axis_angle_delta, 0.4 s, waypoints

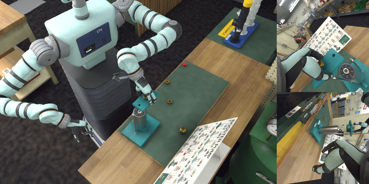R 398 -309 163, 56 -15 -82, 27 96 0, 32, tips 13 8 105, 13 70 106, 5 37 62. L 482 -17 286, 0 0 -100, -99 -16 0, 52, tips 13 -11 105, 18 -75 107, 3 -75 106. Base. Camera 949 -385 1144, -48 35 -80, 64 76 -5

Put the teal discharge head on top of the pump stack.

right position: 0.0 0.1 0.0; rotation: 0.27 -0.72 0.64 0.1; gripper: 3.3; thumb: 0.0 0.0 0.0; index: 0.0 0.0 0.0; middle: 0.0 0.0 0.0
left position: -1.0 -3.1 -0.3; rotation: -0.19 0.04 0.98 2.6; gripper: 3.7; thumb: 0.0 -3.2 -0.9; index: 0.0 1.6 0.0; middle: 0.1 1.8 -0.3
base: 0.0 -0.1 0.0
